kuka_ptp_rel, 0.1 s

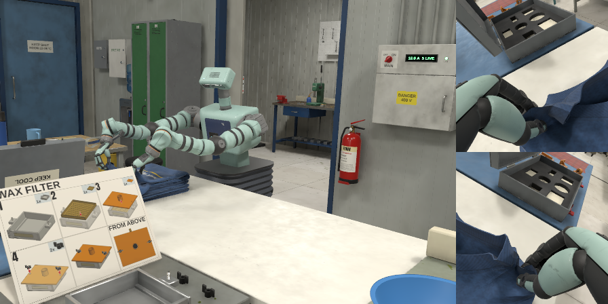R joints 87 17 -5 33 59 -85 44, 752 -103 915, -13 37 -92, 99 1 -14, 1, tips 12 32 104, 16 45 105, 3 45 104. L joints 84 18 -2 38 58 -89 46, 749 121 914, -12 -38 -92, -99 -1 14, 1, tips 13 -34 103, 17 -47 105, 3 -48 104. Torso joints 175. Base. Camera 1844 1622 1386, -73 -66 -19, -67 74 3

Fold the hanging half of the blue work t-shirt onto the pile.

R: PTP_REL {A1 -0.38, A2 0.01, A3 -0.02, A4 0.36, A5 -0.13, A6 0.80, A7 -0.39}
R: GRIP(0.0)
L: PTP_REL {A1 -0.40, A2 -0.04, A3 -0.03, A4 0.28, A5 -0.14, A6 0.70, A7 -0.32}
L: GRIP(0.0)
